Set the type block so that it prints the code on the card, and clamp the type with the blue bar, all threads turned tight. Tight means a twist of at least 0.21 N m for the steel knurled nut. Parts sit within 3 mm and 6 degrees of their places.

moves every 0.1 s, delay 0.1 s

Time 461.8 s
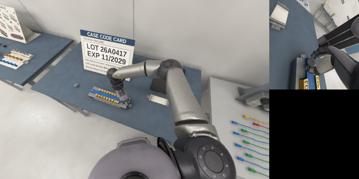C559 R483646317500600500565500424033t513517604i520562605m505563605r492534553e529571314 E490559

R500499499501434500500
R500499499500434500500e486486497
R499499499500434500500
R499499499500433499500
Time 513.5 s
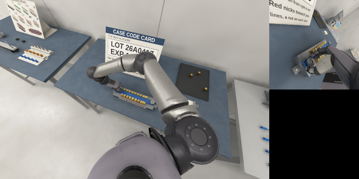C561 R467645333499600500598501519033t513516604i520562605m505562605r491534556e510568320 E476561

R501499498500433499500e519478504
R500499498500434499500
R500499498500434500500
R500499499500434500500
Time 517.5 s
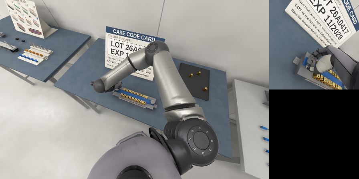C561 R467645333500600500578501562021t513522604i520555605m505555605r491536547e514564321 E476561

R501500498500565500500
R501499498500564500500
R501499498500564500500e492513497
R501499498500564499500
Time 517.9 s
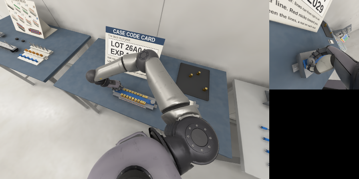C561 R467645333499600500600501497021t513522604i520555605m505555605r491536547e509571320 E476561

R500499498500565500500
R501500498500565500500
R501499498500565500500
R500499499500565500500
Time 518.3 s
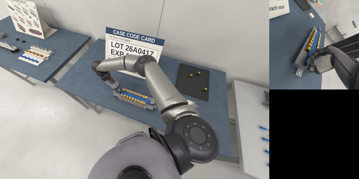C561 R467646333500600500567500426021t513521605i520554605m505555605r491536547e513577320 E476561

R500500499500565500500
R500500499501565500500e550504507
R500499499500565500500
R500499499500565500500
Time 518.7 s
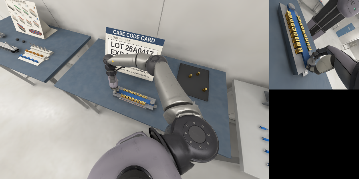C561 R467646333500600501494501400021t512521604i520554605m505556605r491536547e528578323 E476561

R500499499500563500500
R500499499500546501500
hold
hold
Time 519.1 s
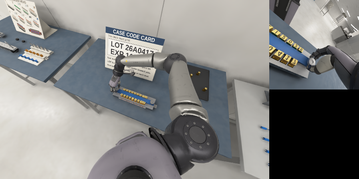C561 R467646333500600499431500427021t511522604i520554605m505556605r491536547e543575323 E476561

hold
hold
R499499500501497500500t502507498i499497499m500497499
R499499500500493500500t500501500i500499500m500499500
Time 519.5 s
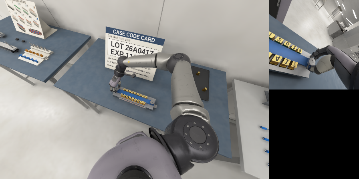C561 R467646333500600500431500427021t511522604i520555605m505557605r491536547e543575323 E476561

R499499500500484500500t500498500i500501500m500501500
R499499500500473500500t499497500i500502500m500502500
R499500499501457500500t499496500i500503500m500504500
R499500499501444500500t500496500i500506500m500505500r500499502
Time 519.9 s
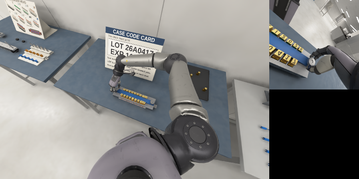C561 R467646333500600500456500410027t511519604i521558606m505559605r491536547e535577323 E476561

R499499499500437500500t501497500r500499504
R499499499500434499500i499503500m501501500r500498505
R499499498500433499500r500499505
R499499498501433499500r500500504
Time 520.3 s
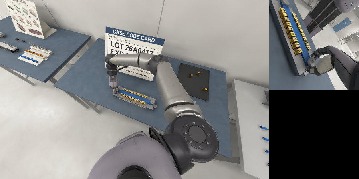C561 R467646333499600500533500406033t512517604i520562606m505562605r492534552e517577321 E476561

R499498499501433500500t501500500r500500503
R500498499501433500500
R500499499500433499500r500500501
R500499499500433499500
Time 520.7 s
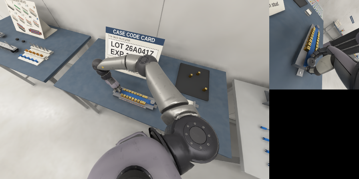C561 R467646333499600500592501460033t513517604i520562606m506562605r492534555e509574320 E476561

R500499499500434499500e503482501
R500499499500434500500
R500499499500434500500
R500499499500433500500
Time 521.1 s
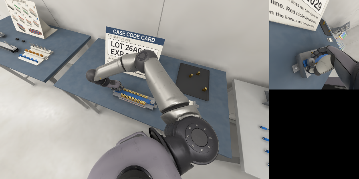C561 R467645334500600500595500531033t513517604i520562606m506562605r491534555e511566320 E476561

R500499498500433500500
R500499498500434500500e529478504
R500499498500434500500
R500499499500434500500
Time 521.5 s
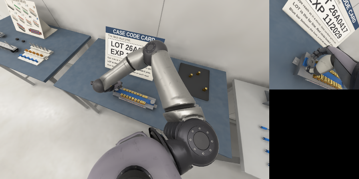C561 R467645334500600500542500591033t513517604i520562606m506562605r491534555e520558322 E476561

R500499499500434500500
R500499498500434500500e546487499
R500499498500434500500
R500499499500433501500
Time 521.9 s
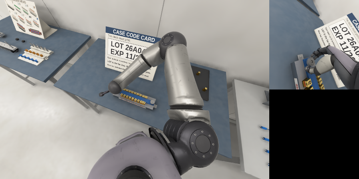C561 R467646333501600499462501593033t513517604i520562606m506562605r491534555e535553321 E476561

R499500500500433501500
R499499500500433501500
R499499500500434500500
R499498501500434500500
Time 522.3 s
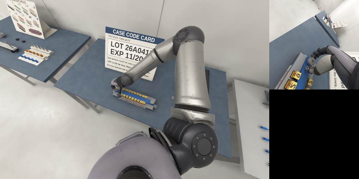C561 R467646333500600500403500525033t513517604i520562606m506562605r491534555e536545319 E476561

R500498501500434500500
R501499500500436500500
R501500499499445499500e470512502
R500499499499457499500t500504500i500494500m500495500
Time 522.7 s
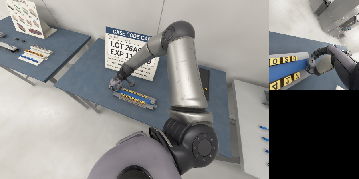C561 R467646333500600501410500457033t513517604i520562606m506562605r491534555e526547319 E476561

R499499498499472499500t500505500
R499499498500484500500i500493500m500495500
R500499499500495500500t500504500i500498499m500495499
R500499499500504500500t500504500m500499500
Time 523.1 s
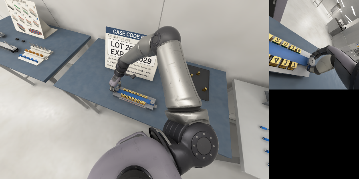C561 R467645333500600500429500429024t513521604i520557606m505557606r491534555e522549320 E476561

R500499499500516500500t500503499i500495499m500498499
R500499499500527500500t500507498i499493498m500496498r500500498
R500499499500542500500t501507498i499493499
R500499499500554500500t502508499m499495499r500500497
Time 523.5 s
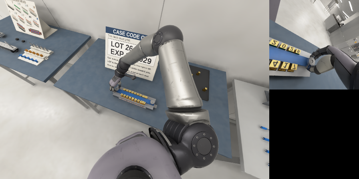C561 R467646333500600500416500446023t512521604i520556605m506557605r491534554e526546319 E476561

R500499499500562500500t502508498
R500499499500565500500t502510498r500500498
R500499499500565500500t502511497i499494498m500495498r500500498e532514503
R500499499500565500500t502512497r500500498
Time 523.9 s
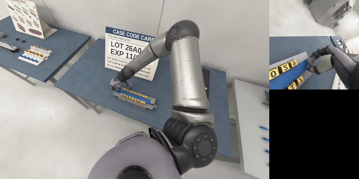C561 R467646333500600499404500528022t512521604i520555605m505555605r491534551e537545319 E476561

R501499499500565499500r500500498
R500499500501565499500r500501498
R500499499501565499500
R500499499501565500500e463517505
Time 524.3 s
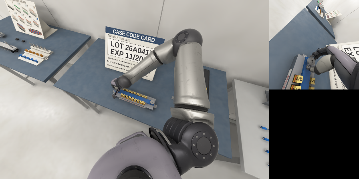C561 R467646333500600499453501589022t512522604i520556605m505556605r491535549e536553321 E476561

R500499500501565500500i499493498r500501498
R500499500501565499500
R500499500501565499500e461521499
R500499499501565499500
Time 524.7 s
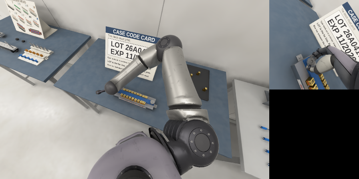C561 R467646334500600499531501595022t512521604i520555605m505555605r491536547e522559322 E476561

R500499499501565500500
R500499499500565500500
R500499499500564500500
R500499499500564499500
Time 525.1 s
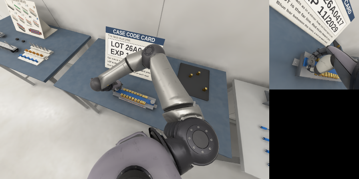C561 R467646333499600500590501543022t512521604i520555605m505555605r491536547e512567321 E476561

R500499499500565499500e486514495
R500499499500565500500
R500499499500565500500t504512497i499494499r500501500
R500499499500564500500
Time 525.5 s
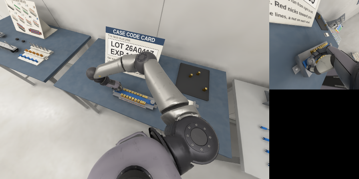C561 R467646333499600500594501465022t512521604i520556605m505556605r491536547e509573320 E476561

R500499500500565500500
R500499500500565500500
R501500500500565500500
R501500500500565500500
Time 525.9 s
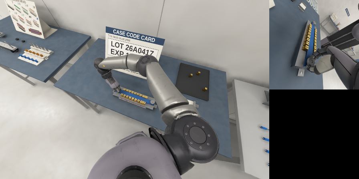C561 R467646333500600500549500413022t513522604i520556606m505556605r491537547e516577321 E476561

R501499499500565500500e549505508
R501499499500565500500
R501499499500565500500
R501499499500561500500
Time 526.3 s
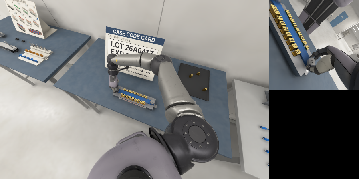C561 R467646333501600500462500407022t513522604i520556606m505556605r491537547e534577323 E476561

R500499499500543501500
R500499499500522501500
hold
Rt501511497
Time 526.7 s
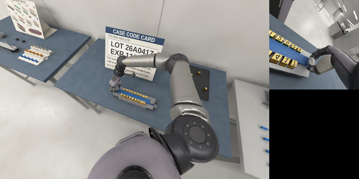C561 R467646333500600499430500428022t513522604i520556606m505556605r491537547e543576322 E476561

hold
R500499499501499500500t501508498i500494499m500496499
R500499499501497500500t501503500i500498500m500499500
R501499499501492500500t501499500i500501500m500501500
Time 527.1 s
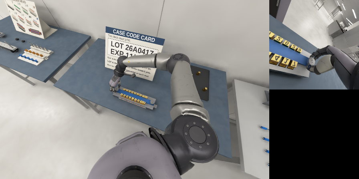C561 R467646333500600500431500428022t513522604i520557606m505557605r491537547e543576322 E476561

R501499499500483500500t500498500i499502500m500502500
R500500498500473500500t500496500i499503500m500503500
R499500499500458500500t500495500i500503500m500503500
R499499499501445500500t500497500m500503499
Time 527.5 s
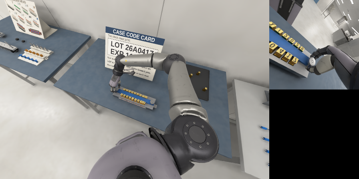C561 R467646333500600500456500410029t513518604i519560606m505560606r491537547e536577323 E476561

R499499499500436500500i500502499
R499499498500434499500i500502499m500501500r500499504
R499499498500433499500
R499498498501433500500i500501500r500499504
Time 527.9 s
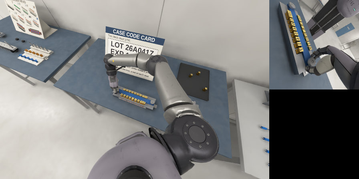C561 R467646333499600500533500406033t513517604i520562605m505562605r491536550e518578322 E476561

R499498499501433500500r500499504
R500499499501433499500i500499500r500499504
R500499499501433499500
R500499499500433499500r500499502
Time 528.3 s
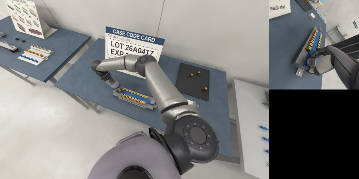C561 R467646333499600500595501470033t513517604i520562605m505562605r492534554e509574320 E476561

R500499499500433500500
R500499499500434500500
R500499499500434500500e515479504
R500499498500434499500
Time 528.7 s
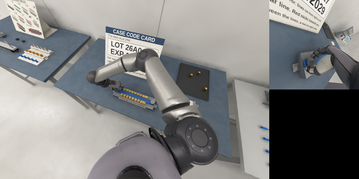C561 R467646334499600500587501550033t513517604i520562605m505562605r492534555e511566320 E476561

R500499498500434500500
R499499499500433500500
R500499499500433500500
R500499498500434500500e538482502
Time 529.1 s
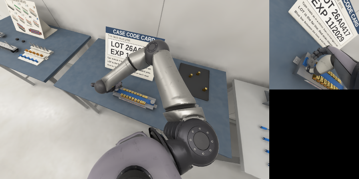C561 R467646334500600500532500595033t513517604i520562605m505562605r492534555e520558322 E476561

R500499498500434500500
R500499498500434500500
R500499499500433500500
R500499499500434500500
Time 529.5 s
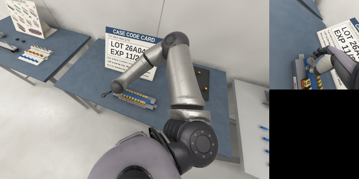C561 R467646333501600500453501588033t513517604i520562605m505562605r492534555e534552321 E476561

R499499499500434501500
R499499500500434501500
R499499501500433501500
R500499501500433500500
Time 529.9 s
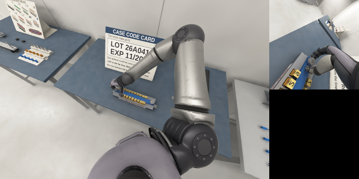C561 R467646333500600500403500525033t513517604i520562605m505562605r492534555e536546319 E476561

R500499501500434500500e466499500
R500499500500436499500
R500499499499445499500
R500499499499457499500t500503500i500496500m500496500
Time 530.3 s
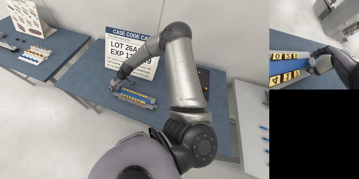C561 R467646333500600501417501444032t513517604i520562605m505562605r492534555e525546319 E476561

R500499498499472500500t500504500i500495500m500495500
R500499498500484500500m500495500
R499499498500495500500t500503500i500495500m500495500
R500499499500504500500t500503501i501500500m500500499
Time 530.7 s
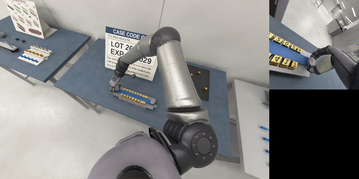C561 R467646333500600500430500429025t513520604i520558605m505557606r492534555e522549320 E476561

R500499499500516500500t500499500i500499500m500499499
R500499499500527500500t500504499i500498499m500497499
R500499499500542500500t501508498i499495499m500494499r500500498
R499499500500554500500t501511497i499494498m500493498
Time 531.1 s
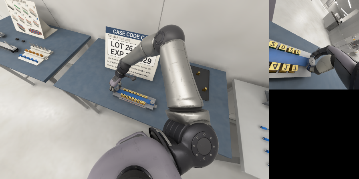C561 R467646333500600500412500452023t513521604i520557605m505557605r492534555e526546319 E476561

R500499499500562500500r500500497
R500499499500565500500t501511498i499494499m500493498
R500499499500565500500r500500498e532513503
R500499499500565500500t501511497r500500498
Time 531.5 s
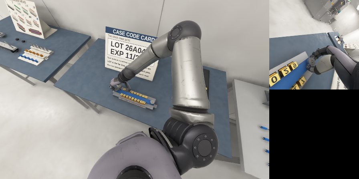C561 R467646333500600499407500537021t512521604i520555605m505555605r492534552e537546319 E476561

R501499500500565499500t502512497i499496499r500500498
R501499500500565499500
R500499500501565499500r500501498e474520507
R500500499501565499500
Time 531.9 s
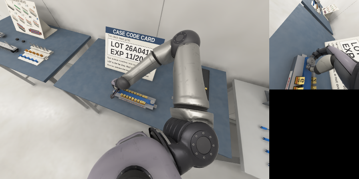C561 R467646333500600499453501588021t513522604i520556605m505556605r492534550e536554322 E476561

R500500499501565499500
R500499500501565499500r500501498
R500499499501565499500
R500499499501565499500
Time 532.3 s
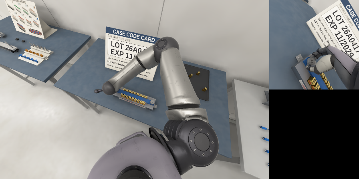C561 R467646333500600499541501591021t513522604i520555605m505555605r492535547e522560322 E476561

R501500499501565500500e470524496
R501499499500565500500
R500499499500565500500
R500500499500564499500
